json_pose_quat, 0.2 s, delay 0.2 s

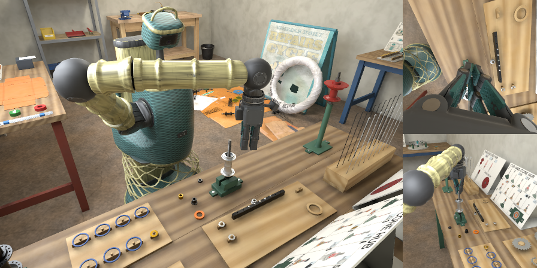R 685 -103 173, 1 1 -100, 73 -68 0, 5. Base. Camera 1081 -671 622, -63 57 -52, 67 74 0
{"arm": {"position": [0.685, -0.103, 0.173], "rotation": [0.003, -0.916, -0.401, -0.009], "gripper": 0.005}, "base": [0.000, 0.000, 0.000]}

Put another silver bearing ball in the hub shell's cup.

{"arm": {"position": [0.670, -0.107, 0.170], "rotation": [0.000, -0.858, -0.513, -0.006], "gripper": 0.002}}
